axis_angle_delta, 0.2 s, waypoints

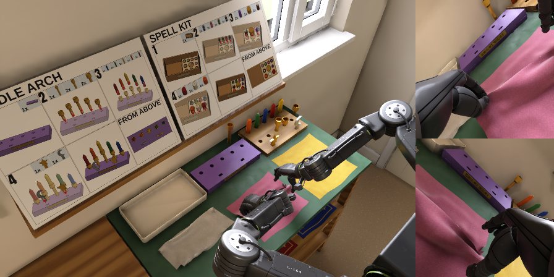R 518 -85 48, -1 0 -100, 100 0 -1, 66, tips 11 -1 103, 18 77 108, 4 78 105, -10 79 102, -23 80 90. L 507 89 48, 0 0 -100, -100 0 0, 0, tips 14 -47 98, 13 -56 105, 3 -51 104, -10 -50 102, -24 -52 92. Base. Camera 118 633 1091, 53 -45 -72, -65 -76 0

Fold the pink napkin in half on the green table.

right position: 0.0 0.0 -0.1; gripper: 6.5; thumb: 0.1 0.1 0.1; index: 0.0 0.3 -0.1; middle: 0.0 0.0 0.0; ring: 0.0 0.0 0.0; little: 0.0 0.0 0.0
left thumb: 0.4 -2.2 -1.7; index: 0.3 2.2 -0.9; middle: 0.0 0.7 -0.3; ring: 0.0 -0.1 0.0; little: 0.0 0.0 0.0
base: 0.0 0.0 0.0
